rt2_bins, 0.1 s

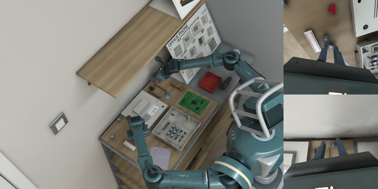R 721 -176 72, 64 11 -76, 18 -98 0, 35. L 549 208 41, 0 -1 -100, -57 -82 0, 21. Base. Camera -26 770 1639, 38 -42 -82, -81 -59 -8

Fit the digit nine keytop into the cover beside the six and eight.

0 128 128 128 128 128 128 174 128 128 128 128 128 128 228 128 128 128
